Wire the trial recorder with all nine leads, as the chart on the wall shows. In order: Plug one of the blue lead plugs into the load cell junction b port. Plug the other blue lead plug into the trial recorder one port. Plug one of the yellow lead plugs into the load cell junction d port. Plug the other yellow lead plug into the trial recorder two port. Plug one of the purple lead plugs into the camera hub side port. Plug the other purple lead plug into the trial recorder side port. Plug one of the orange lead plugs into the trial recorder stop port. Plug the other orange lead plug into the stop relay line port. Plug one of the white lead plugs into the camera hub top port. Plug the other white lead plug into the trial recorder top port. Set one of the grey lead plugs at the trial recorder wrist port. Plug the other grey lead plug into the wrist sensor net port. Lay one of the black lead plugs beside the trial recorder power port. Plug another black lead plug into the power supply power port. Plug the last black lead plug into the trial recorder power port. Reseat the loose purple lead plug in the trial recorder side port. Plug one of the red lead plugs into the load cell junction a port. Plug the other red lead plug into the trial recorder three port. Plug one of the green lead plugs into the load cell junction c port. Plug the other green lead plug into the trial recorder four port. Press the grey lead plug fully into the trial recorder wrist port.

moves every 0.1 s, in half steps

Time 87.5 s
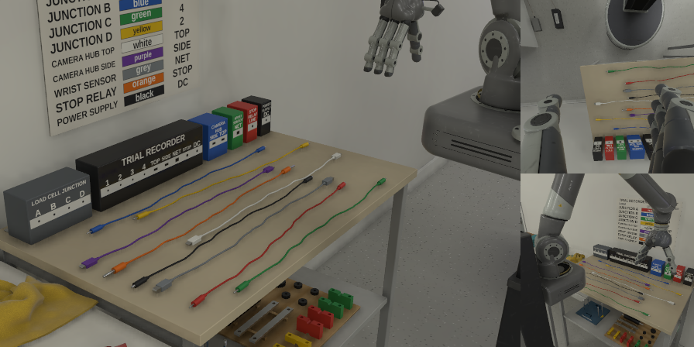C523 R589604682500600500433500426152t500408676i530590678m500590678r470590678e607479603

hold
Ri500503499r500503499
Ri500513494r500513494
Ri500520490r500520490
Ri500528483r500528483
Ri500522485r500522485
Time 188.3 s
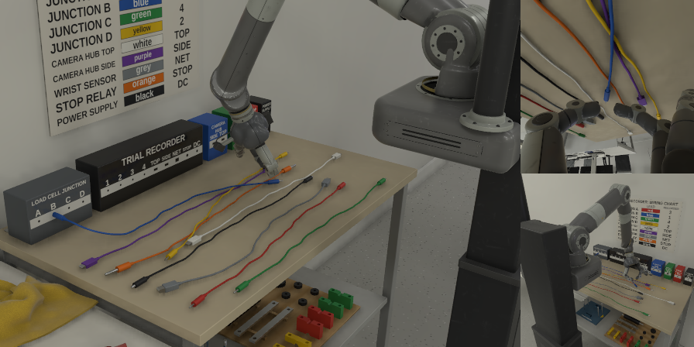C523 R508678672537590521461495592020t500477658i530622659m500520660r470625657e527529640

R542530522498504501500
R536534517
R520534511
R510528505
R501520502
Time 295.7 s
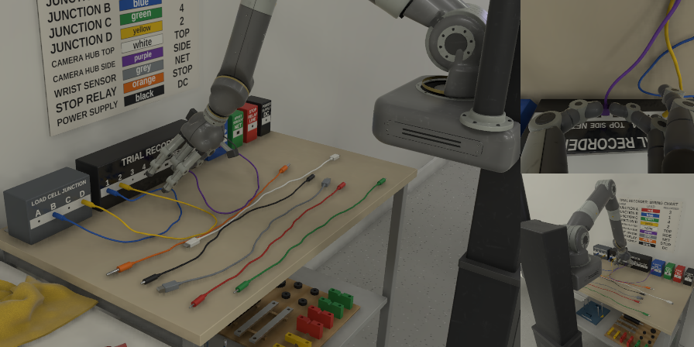C523 R454674661456587523444494417009t500481659i530594676m500513661r470595677e518523619

R487516540
R486514520t500508496m500487493
R491506508t500507496i500499500m500488494r500499500
Rt500506497m500491495
hold
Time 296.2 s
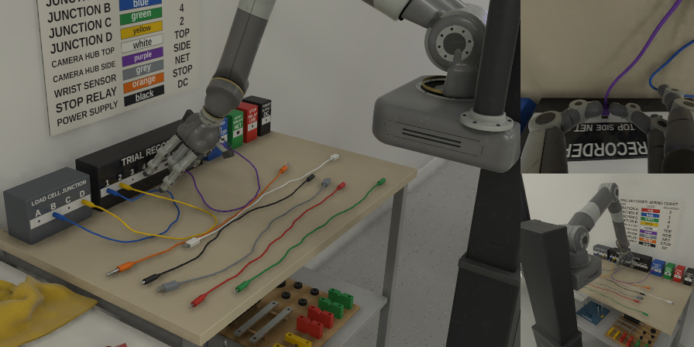C523 R451676665456587524444494417009t500481659i530594676m500513662r470593677e518527623

R500500500i500501500r500501500
hold
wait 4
R494500505
R488498508500502500500
R490498506
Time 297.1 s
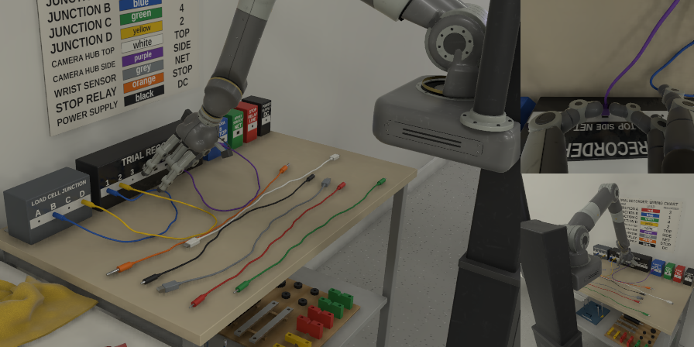C523 R450676666456587524443494418009t500481659i530595676m500513662r470595677e518528624

R494500502
R497500503
R495500504
R494502505502496499500t500507496m500490494
R492500507502492499500t500508496m500488494
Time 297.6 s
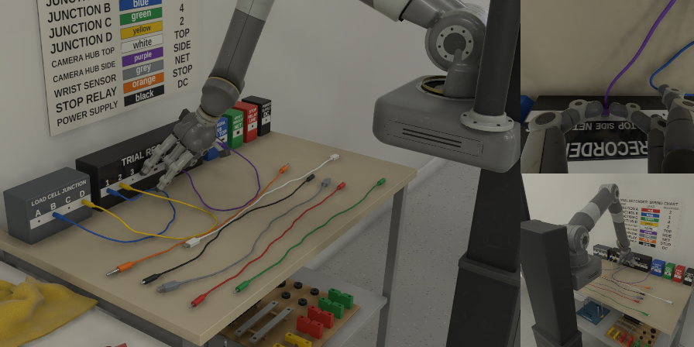C523 R449676666457587524444495417009t500481659i530595676m500513661r470595677e518529624

R492500507t500509495m500487493
Rm500486492
Rt500510494m500484491
Rt500511494m500483490
Rt500513493i500501500m500480488r500501499
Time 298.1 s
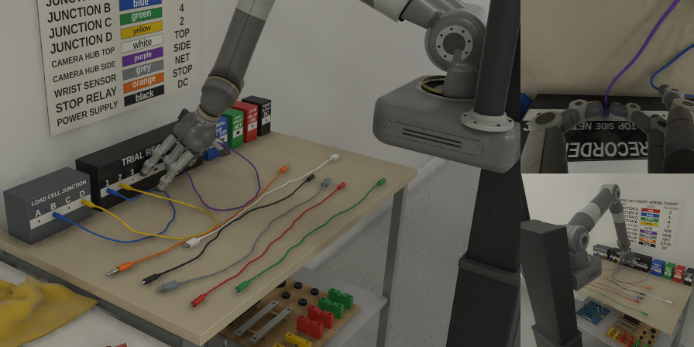C523 R449676667457587523446495416009t500481659i530595676m500513661r470595677e518529625

R491498505500496503500t500517489m500474482
R488496508500492503500t500518489m500473481
R487496509500492500500i500499500
R484498509
R479496510
